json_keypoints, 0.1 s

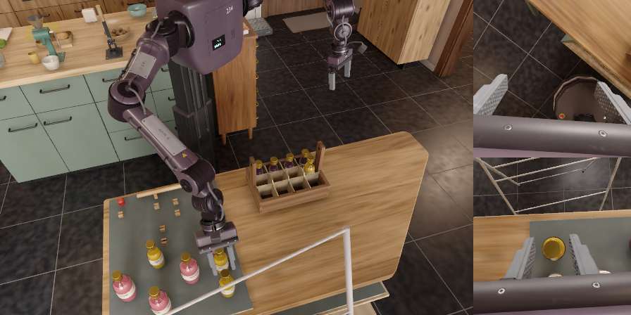R 599 -565 177, 43 -27 -86, -54 -84 0, 42. L 474 312 283, 17 0 -99, -3 -100 0, 110. Base. Camera 947 -859 1070, -48 52 -71, 77 64 -5
{"right": {"points": [547.8, -531.7, 280.0, 615.6, -538.5, 176.5, 582.0, -590.5, 176.5]}, "left": {"points": [453.2, 312.9, 400.9, 471.4, 247.4, 282.6, 475.7, 377.4, 282.7]}, "base": [0.0, 0.0, 0.000]}

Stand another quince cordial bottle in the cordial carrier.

{"right": {"points": [547.8, -531.6, 272.3, 615.7, -538.3, 168.8, 582.1, -590.4, 168.7]}, "left": {"points": [453.4, 312.7, 400.9, 471.6, 247.2, 282.5, 475.9, 377.1, 282.8]}, "base": [0.0, 0.1, 0.000]}
